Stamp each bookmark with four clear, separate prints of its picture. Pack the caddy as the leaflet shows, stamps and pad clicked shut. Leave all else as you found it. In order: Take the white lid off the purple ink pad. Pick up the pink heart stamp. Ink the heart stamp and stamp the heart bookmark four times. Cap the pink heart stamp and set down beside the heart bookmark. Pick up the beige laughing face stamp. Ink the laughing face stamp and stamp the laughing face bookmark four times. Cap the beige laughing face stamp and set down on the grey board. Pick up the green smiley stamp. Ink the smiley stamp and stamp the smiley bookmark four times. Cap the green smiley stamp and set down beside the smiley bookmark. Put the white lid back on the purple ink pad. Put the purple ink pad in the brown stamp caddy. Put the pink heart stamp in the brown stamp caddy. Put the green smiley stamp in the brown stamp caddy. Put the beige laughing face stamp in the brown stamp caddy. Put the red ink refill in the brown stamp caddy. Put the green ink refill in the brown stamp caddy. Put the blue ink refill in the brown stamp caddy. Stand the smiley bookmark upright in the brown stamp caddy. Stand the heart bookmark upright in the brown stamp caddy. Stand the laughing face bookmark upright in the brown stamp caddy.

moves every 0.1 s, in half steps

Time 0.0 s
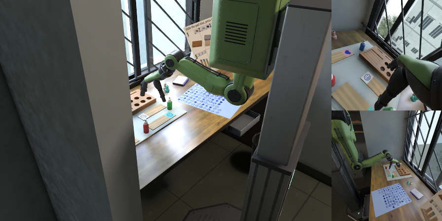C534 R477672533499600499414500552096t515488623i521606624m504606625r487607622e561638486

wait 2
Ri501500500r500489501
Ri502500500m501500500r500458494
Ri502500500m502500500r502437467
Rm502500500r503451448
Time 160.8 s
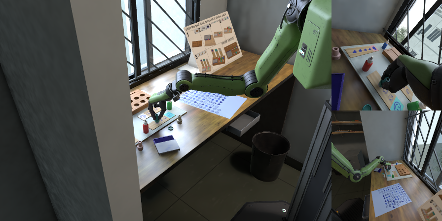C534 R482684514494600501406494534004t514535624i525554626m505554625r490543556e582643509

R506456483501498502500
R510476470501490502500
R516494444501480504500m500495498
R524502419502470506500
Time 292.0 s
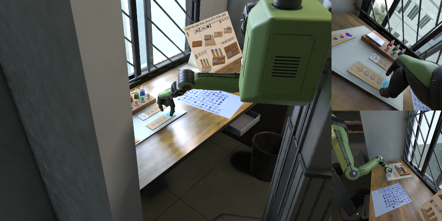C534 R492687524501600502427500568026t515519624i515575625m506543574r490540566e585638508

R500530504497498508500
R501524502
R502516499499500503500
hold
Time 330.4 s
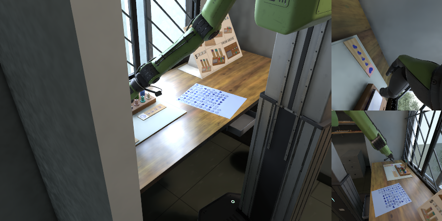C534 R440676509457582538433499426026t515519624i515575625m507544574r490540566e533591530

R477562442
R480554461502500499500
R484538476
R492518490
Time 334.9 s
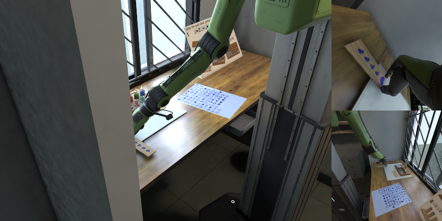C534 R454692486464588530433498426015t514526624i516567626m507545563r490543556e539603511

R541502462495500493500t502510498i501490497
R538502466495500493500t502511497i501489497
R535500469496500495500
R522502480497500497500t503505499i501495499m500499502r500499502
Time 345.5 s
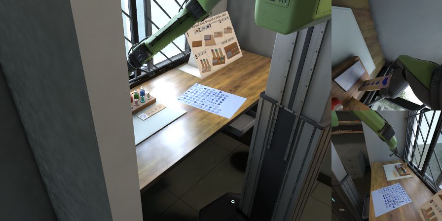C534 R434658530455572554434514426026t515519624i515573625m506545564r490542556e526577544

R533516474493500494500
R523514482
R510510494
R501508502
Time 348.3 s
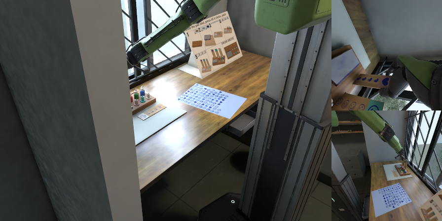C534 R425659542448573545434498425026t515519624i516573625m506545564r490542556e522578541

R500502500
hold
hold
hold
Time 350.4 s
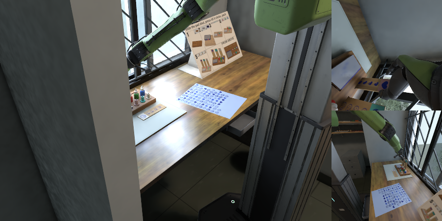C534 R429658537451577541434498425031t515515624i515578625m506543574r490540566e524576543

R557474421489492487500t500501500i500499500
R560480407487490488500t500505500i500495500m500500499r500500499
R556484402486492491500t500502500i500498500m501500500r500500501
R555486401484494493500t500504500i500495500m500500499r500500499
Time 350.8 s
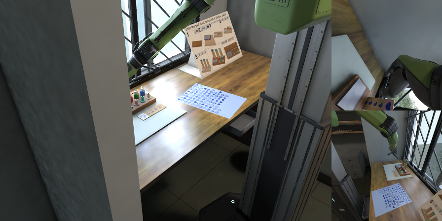C534 R441654518455583532438496422025t515519624i515574625m506543574r490540566e528571549

R555488401483498494500t500499500i500501500m500500501r500500501
R556488402480502493500t500499500
R556488402476504493500
R554490403473508491500
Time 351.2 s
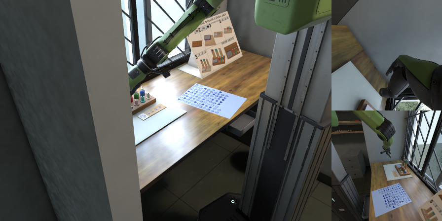C534 R452652497459589519436487424026t515518624i515575625m506543574r490540567e534575548

R553492401471514492500
R552494402470518490500
R551496407468520489500
R549498412469520487500
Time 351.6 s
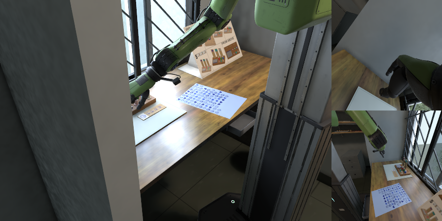C534 R463652477468595504426478437026t515518624i515575625m506543575r490540567e544585541

R546500415469520487500
R545500418470522484500
R546502420472522483500
R545500418473522481500
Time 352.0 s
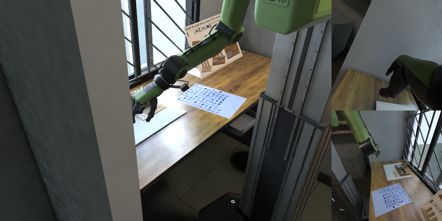C534 R471652462477597490416475452026t515518624i515575625m506543575r490540567e554595528

R544502420473520481500
R540500428477518481500
R533502442483514483500
R521500466489508489500
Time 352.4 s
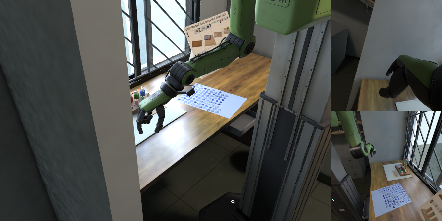C534 R479652446488596476407481468026t515518624i515575625m506543575r490540567e563602514

R509500486
hold
hold
hold
hold
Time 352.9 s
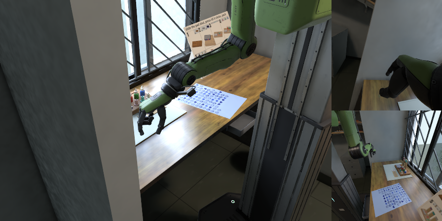C534 R480652445489596476407481469026t515518624i515575625m506543575r490540567e564602512

B500500498
B502500491
B504500480
B507500469
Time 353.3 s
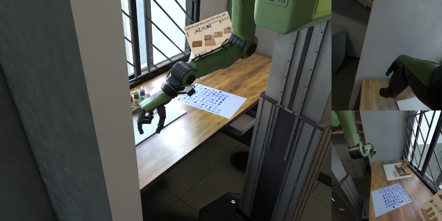C534 R479652447488596476406481471026t515518624i515575625m506543575r490540567e565602512

R498502501 B509500458
R499500503 B511500449
B512499440
R501500502 B514499433
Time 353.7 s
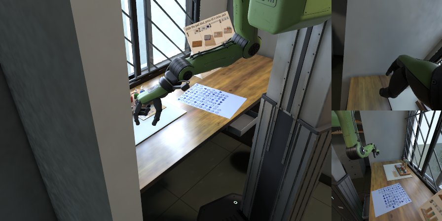C534 R475652460485596478403481484026t515518624i515575625m506543575r490540567e569602513

R501500502498500501500 B516499427
B517499422
B517499417
B518499415
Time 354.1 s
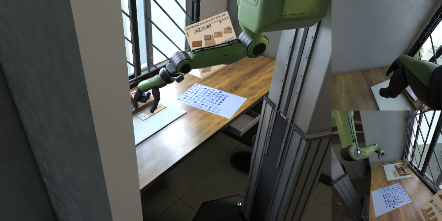C534 R472652482480596481402481506026t515518624i515575625m506543575r490540567e576602513

B518498415
B518498415
B517498417
B517499422
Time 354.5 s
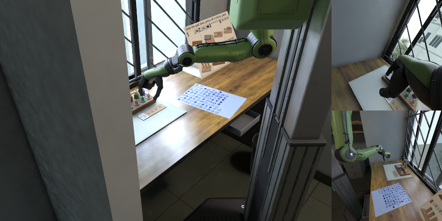C534 R475652506476596487406481530026t515518624i515575625m506543575r490540567e583602512

B516499427
B514499433
B512499439
R500500500 B511499448
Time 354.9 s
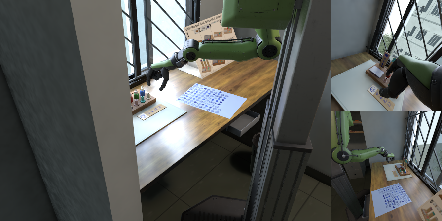C534 R482652525474596492414481547026t515518624i515575625m506543575r490540567e589602509

B509499457
B507499467
R497500499 B505499478
B503500490
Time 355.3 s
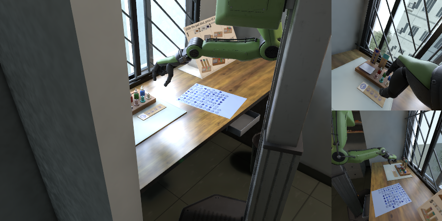C534 R486652534473596494419481556026t515518624i515575625m506543575r490540567e591602507

hold
hold
hold
hold
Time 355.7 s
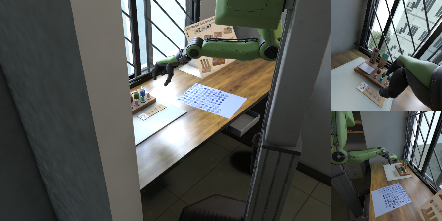C534 R487652534473596494420481556026t515518624i515575625m506543575r490540567e591602507

hold
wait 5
R500504500
R500516500e500516500
R500534500e500534500
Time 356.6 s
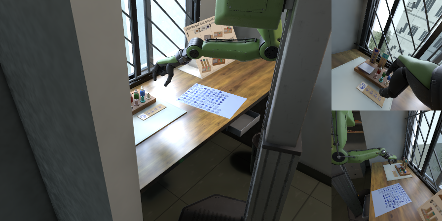C534 R486653534473596495419480556026t515518624i515575625m506543575r490540567e591603507

R500548500e499546498
R500554500e499546498
R499552498e499546498
R499546498e499546498
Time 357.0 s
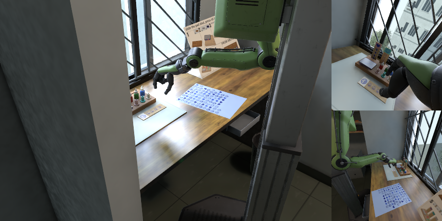C534 R487664534473596494419481556026t515518624i515575625m506543575r490540567e590612507

R500542500e500544500
R500542500e500542500
R500542500e500542500
R500538500e500542500
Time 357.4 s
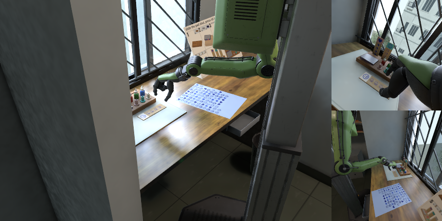C534 R487673534473596494419481556026t515518624i515575625m506543575r490540567e590621506

R500526500e503540503
R500512500
hold
hold
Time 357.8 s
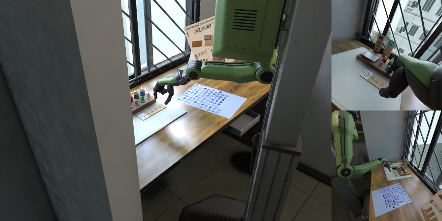C534 R486676534473596494420481556026t515518624i515575625m506543575r490540567e591626507

hold
hold
R480506488492506501500
R459514478483512500500
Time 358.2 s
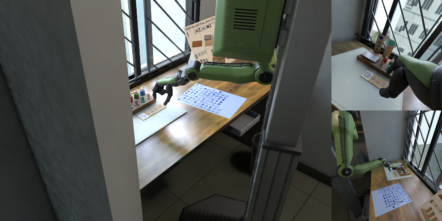C534 R484677533472596492421482559026t515518624i515575625m506543575r490540567e589627506

R435520466476516499500
R424522461473516498500
R428522464475512497500
R442522473481508495500
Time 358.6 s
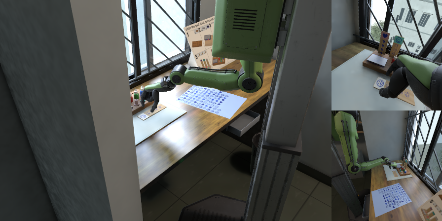C534 R471681526472594480427493568026t515518624i515575625m506543575r490540567e574631499

R460524490490504496500
R472528500495502498500
R487520505
hold
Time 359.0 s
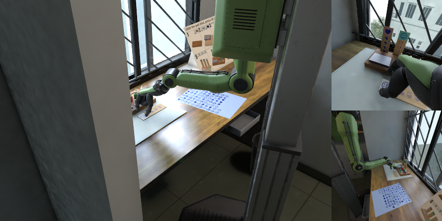C534 R465686525474593475428499570026t515518624i515575625m506543575r490540567e566632499

R501500502
hold
hold
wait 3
R501502502
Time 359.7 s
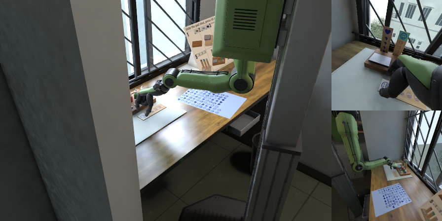C534 R465686525474593475428498570026t515518624i515575625m506543575r490540567e566632499

hold
R500500500
hold
R500502500500500500500
R500514500
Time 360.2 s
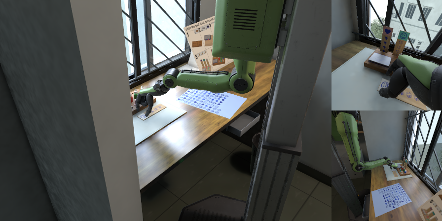C534 R465687525474593476428498570026t515518624i515575625m506543575r490540567e566632499

R501526502
R501530502502498499500
R499526503
R500516500
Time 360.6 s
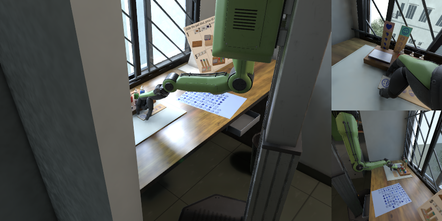C534 R465692525474594476428498569027t515517624i515575625m506543575r490540567e565632499

hold
Rt500508500i499492500
Rt500511500i500488500
Rt500512500i500488500
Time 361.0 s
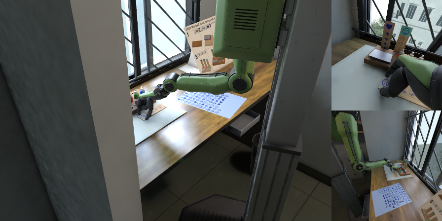C534 R465691525474594476428498569019t515522625i515568626m506543574r490540567e565632499

Rt500512500i500493500
Rt500501499i500496499r500500499
Rt500504498i501492497m500500498r500500498
R501510502t500509497i502488496m500500497r500500497
